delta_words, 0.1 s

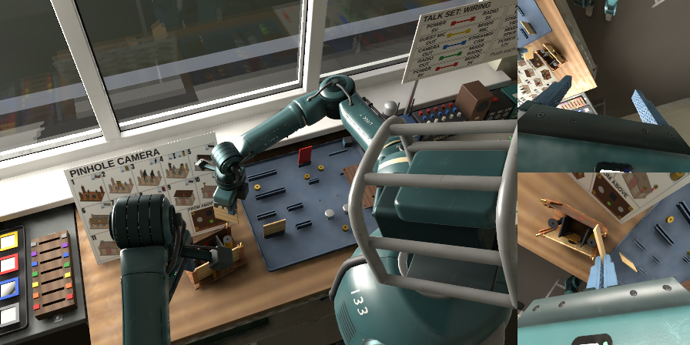R -89 1039 728, 0 100 1, 32 0 95, 3. L -140 659 299, 0 100 0, -28 0 -96, 110. Base. Camera 1226, -1 77 63, 100 2 0

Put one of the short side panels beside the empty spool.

R left 27 up 9 near 25 cw 10 close 3 L right 0 B500500500
